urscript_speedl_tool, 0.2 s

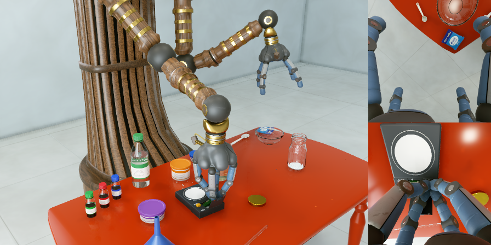R 84 642 1016, -1 100 -1, 98 1 -21, 2, tips 0 -9 179, 10 2 181, 0 12 181, -11 2 180. L 411 457 1608, 21 97 -8, -75 11 -65, 195, tips 0 110 179, 110 0 179, 0 -110 179, -110 0 179. Camera 689, -1 37 93, 100 2 0

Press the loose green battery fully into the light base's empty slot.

speedl(in_tool([0.000, 0.000, 0.000, 0.00, 0.00, 0.00]), a=5) # right
rq_move(255) # right
set_thumb([0.000, 0.000, 0.000]) # right
set_index([0.000, 0.000, 0.000]) # right
set_middle([0.000, 0.000, 0.000]) # right
set_ring([0.000, 0.000, 0.000]) # right
speedl(in_tool([0.000, 0.000, 0.000, 0.00, 0.00, 0.00]), a=5) # left
rq_move(0) # left
set_thumb([0.000, 0.000, 0.000]) # left
set_index([0.000, 0.000, 0.000]) # left
set_middle([0.000, 0.000, 0.000]) # left
set_ring([0.000, 0.000, 0.000]) # left
